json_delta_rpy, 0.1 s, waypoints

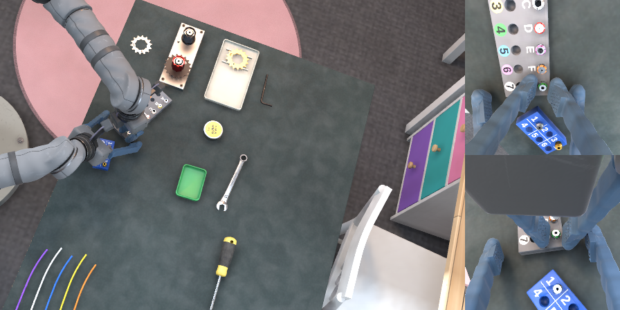R 629 78 23, 26 70 -67, 94 -35 0, 105. L 650 84 29, 0 0 -100, 84 -55 0, 15. Camera 875 -466 1576, 3 37 -93, 91 37 18

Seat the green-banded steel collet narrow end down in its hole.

{"right": {"position": {"x": 0.2, "y": -0.2, "z": -0.1}, "rotation": {"roll": 0.2, "pitch": 0.2, "yaw": 0.2}}, "left": {"position": {"x": 0.0, "y": -0.1, "z": -1.4}, "rotation": {"roll": -0.1, "pitch": 0.0, "yaw": 0.7}, "grip": 0.07}}
